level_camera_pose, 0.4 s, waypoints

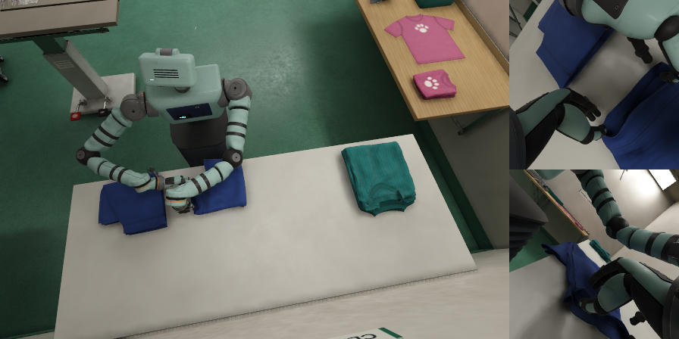R -335 1097 372, 42 90 8, 89 -43 12, 26, tips 13 20 104, 17 59 106, 3 59 105. L -305 1096 249, 50 86 9, 83 -50 24, 17, tips 13 -26 103, 17 -55 105, 3 -57 105. Base. Camera 1147, 0 93 37, 100 0 0
R416774343542590508589457512026t500500500i500500500m500500500 L424774312550586509583450524017t500500500i500500500m500500500 B500500500

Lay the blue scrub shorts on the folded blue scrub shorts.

R418759346518598504597481514026i500501500m500501500 L426759314523597504594477526026t500506501i500496501m500499501
